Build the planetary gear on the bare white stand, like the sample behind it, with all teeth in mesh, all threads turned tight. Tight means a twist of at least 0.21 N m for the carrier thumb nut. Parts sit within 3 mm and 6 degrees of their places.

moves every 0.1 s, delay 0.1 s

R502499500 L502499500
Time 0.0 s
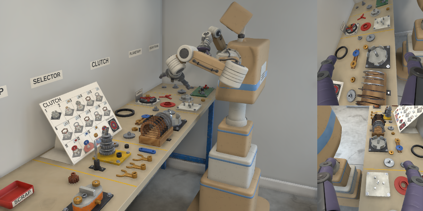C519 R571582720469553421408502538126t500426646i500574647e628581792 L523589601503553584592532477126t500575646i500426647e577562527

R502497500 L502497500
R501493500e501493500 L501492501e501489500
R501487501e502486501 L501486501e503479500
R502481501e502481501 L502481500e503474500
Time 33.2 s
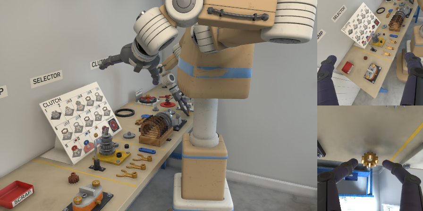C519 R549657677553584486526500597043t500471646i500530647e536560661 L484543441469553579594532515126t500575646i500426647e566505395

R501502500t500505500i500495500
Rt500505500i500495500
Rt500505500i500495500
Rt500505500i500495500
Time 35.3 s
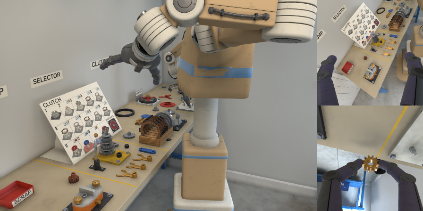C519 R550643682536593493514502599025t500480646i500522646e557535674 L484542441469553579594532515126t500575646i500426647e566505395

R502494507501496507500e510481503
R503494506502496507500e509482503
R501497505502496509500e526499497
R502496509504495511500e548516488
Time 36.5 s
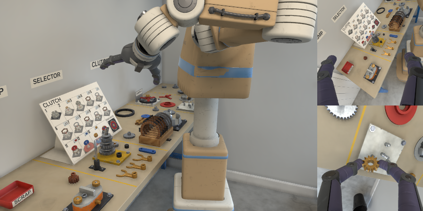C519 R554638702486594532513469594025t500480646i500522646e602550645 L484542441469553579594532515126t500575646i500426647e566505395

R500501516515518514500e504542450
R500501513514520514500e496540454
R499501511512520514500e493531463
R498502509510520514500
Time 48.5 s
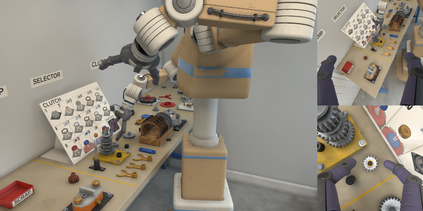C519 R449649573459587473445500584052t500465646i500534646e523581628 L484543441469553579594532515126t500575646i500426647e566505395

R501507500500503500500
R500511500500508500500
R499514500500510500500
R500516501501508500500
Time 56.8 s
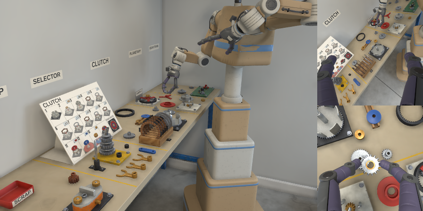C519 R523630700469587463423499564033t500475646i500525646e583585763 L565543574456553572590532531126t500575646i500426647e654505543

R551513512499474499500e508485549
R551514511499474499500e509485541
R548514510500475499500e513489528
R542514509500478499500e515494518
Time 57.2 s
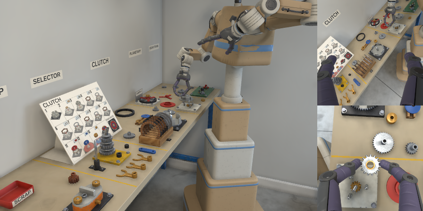C519 R544636704485587454405499531033t500475646i500525646e588580780 L565543574456553572590532531126t500575646i500426647e654505543

R533514507500483500500
R521513506500489500500
R510511504
R504506503500498499500
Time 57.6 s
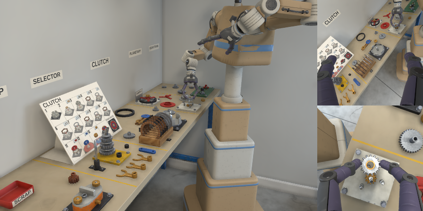C519 R556641706494588452401499510033t500475646i500525646e592579783 L565543574456553572590532531126t500575646i500426647e654505543

R502501501
hold
R501499501
hold
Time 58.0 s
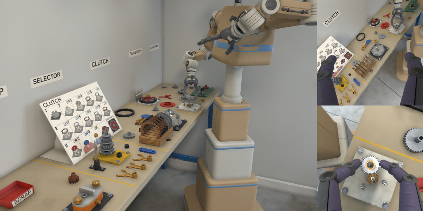C519 R557643706496588452400500508033t500475646i500525646e593580783 L565543574456553572590532531126t500575646i500426647e654505543

R501500502499501500500
R500501503499502501500
R500503504500503501500
R500503503500503500500
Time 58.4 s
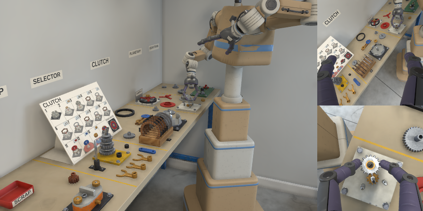C519 R557644707494587452401500511033t500475646i500525646e594579783 L565543574456553572590532531126t500575646i500426647e654505543

R501504502
R501504501
R501504501
R501504501
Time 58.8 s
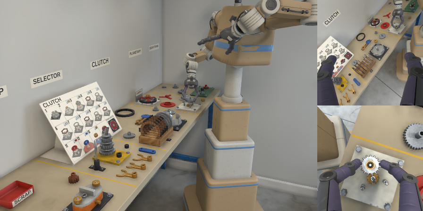C519 R557646707494587452401500512033t500475646i500525646e595580783 L565543574456553572590532531126t500575646i500426647e654505543

R501504501
R500504501
R501504502
R501504501
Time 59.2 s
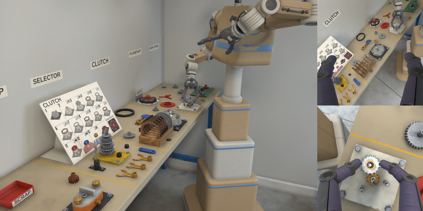C519 R556648707494587452401500512033t500475646i500525646e596580783 L565543574456553572590532531126t500575646i500426647e654505543

R501504501
R501504501
R501504501
R501504501
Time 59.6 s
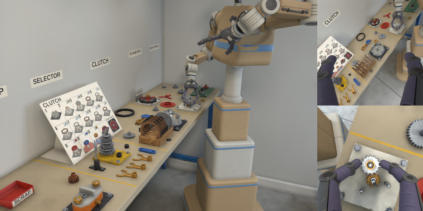C519 R556651707494587452401500512033t500475646i500525646e596581782 L565543574456553572590532531126t500575646i500426647e654505543

R501504501
R501504501
R501504501i500476491
R500504502
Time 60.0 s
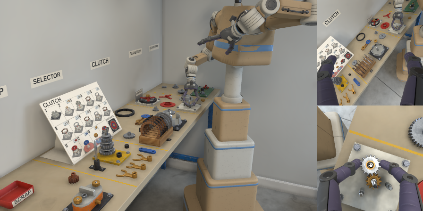C519 R557653707494587452401500512033t500475646i500525646e597581781 L565543574456553572590532531126t500575646i500426647e654505543

R501505502
R501504501
R501503500
R501503500
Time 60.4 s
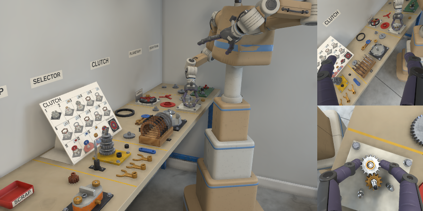C519 R556655707494587452401500512033t500475646i500525646e597582781 L565543574456553572590532531126t500575646i500426647e654505543

R501502500
R501502500
R501502500
R501501500
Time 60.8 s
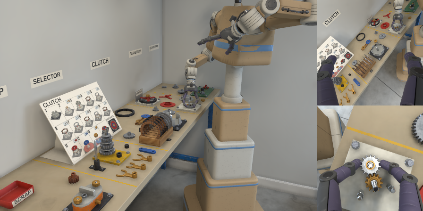C519 R556656707494587452401500512033t500475646i500525646e597582780 L565543574456553572590532531126t500575646i500426647e654505543

R501499501
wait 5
Rt500510497i500484495
Rt500502499i500496499
Rt500498500i500501500
Rt500497500i500503500
Rt500497500i500503500
hold
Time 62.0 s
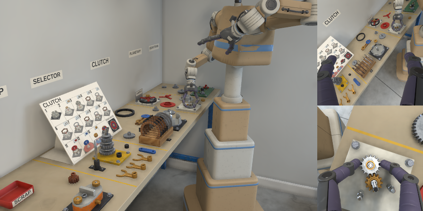C519 R556656707494587452401500512038t500473646i500527646e598582780 L565543574456553572590532531126t500575646i500426647e654505543

Ri500502500
Rt500499500
R501497501i500502500
R501492501
R500485503500501500500t500499500i500501500
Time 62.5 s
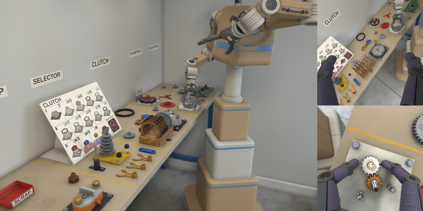C519 R557656707494587452401500512043t500471646i500530646e598582781 L565543574456553572590532531126t500575646i500426647e654505543

R498475508500504500500
R496469517500507500500t500495500i500504500
R493471532500514500500
R490479543500520500500
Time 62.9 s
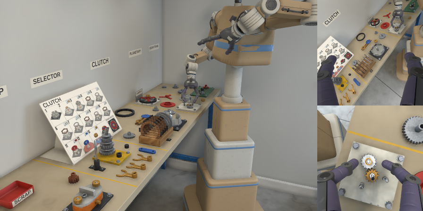C519 R555645712490588453402500520047t500468646i500531646e599577788 L565543574456553572590532531126t500575646i500426647e654505543

R488486550499523500500
R487491552499525500500
R486494553500525500500
R486496553500525501500
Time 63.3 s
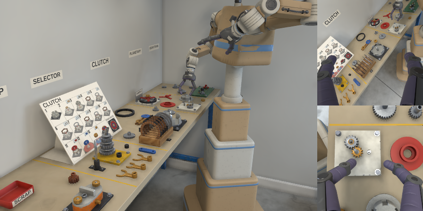C519 R549640733475587458415501553052t500466646i500534646e608566800 L565543574456553572590532531126t500575646i500426647e654505543

R486498551500525501500
R486498551500525500500
R486499551501525500500
R486499550501524501500
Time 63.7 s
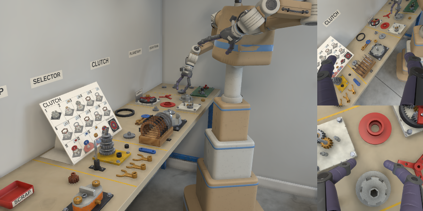C519 R542639755462587470439501580052t500466646i500534646e615559805 L566543574456553572590532531126t500575646i500426647e654505543

R486499551501524501500
R486499551500525500500
R486500549500524500500
R486500550501525500500
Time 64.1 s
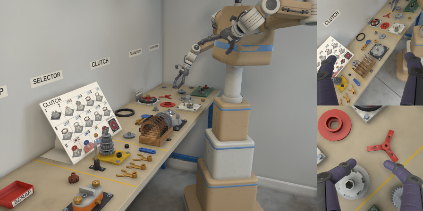C519 R536639777453587485471501596052t500466646i500534646e617557806 L566543574456553572590532531126t500575646i500426647e654505543

R486499550501525500500
R485499551501525500500
R484499551501524500500e493514491
R485499550501524500500e492524483
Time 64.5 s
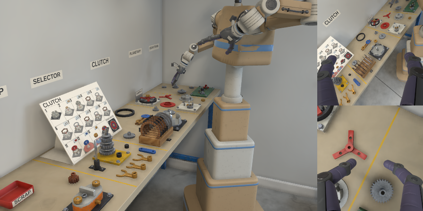C519 R530639799451587503507500600052t500466646i500534646e615560804 L566543574456553572590532531126t500575646i500426647e654505543

R485500551500525500500e487529479
R485501550500525500500e480528479
R485501550501525500500e473524480
R484502550501525500500e467519481
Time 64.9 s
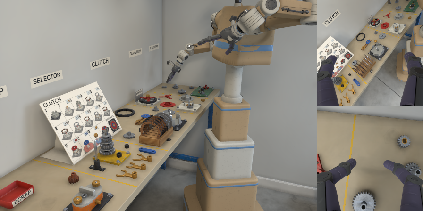C519 R523640822456587520543501590052t500466646i500534646e607571796 L566543574456553572590532531126t500575646i500426647e654505543

R485504549501524500500e462511486
R485507546501523500500
R488512538501519500500
R492515528502513500500
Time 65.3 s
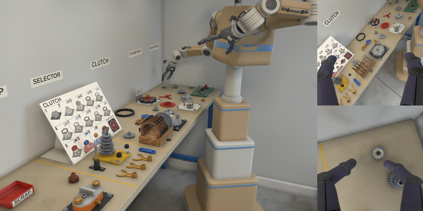C519 R517643842465588533571502571052t500466646i500534646e591572793 L565543574456553572590532531126t500575646i500426647e654505543

R496514515502507500500
R499510506
R501505501
hold
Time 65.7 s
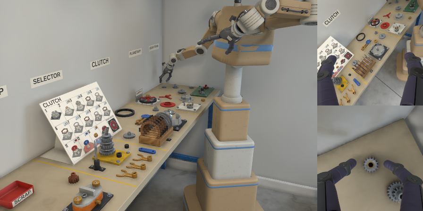C519 R515649848469588537577501564052t500466646i500534646e585571792 L565543574456554572590532531126t500575646i500426647e654505543

hold
hold
R501501500
R501504500500501500500
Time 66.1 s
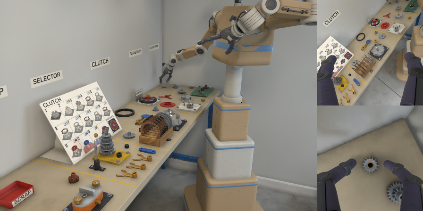C519 R515649848468587537577500564052t500466646i500534646e584571792 L565543574456553572590532531126t500575646i500426647e654505543

R503509498500505499500
R504513496500507499500
R503515497500506500500
R502515499500503500500t500504501i500496501
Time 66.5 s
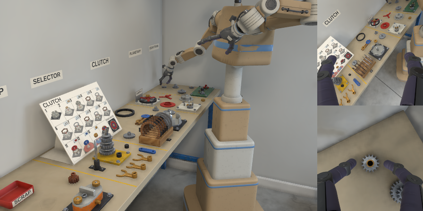C519 R516655847472588539581500558052t500466646i500534646e581571789 L565543574456553572590532531126t500575646i500426647e654505543

R502512499
R501507499t500504500i500495500
R501503500t500505500i500495500
Rt500506500i500495500
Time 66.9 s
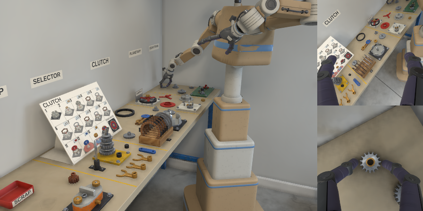C519 R516659847472588540582500557044t500470646i500530647e577571788 L565543574456553572590532531126t500575646i500426647e654505543

Rt500505500i500495500
Rt500505500i500495500
R501498500500501500500t500504499i500495499
Rt500510497i500486496
Rt500516494i500477491
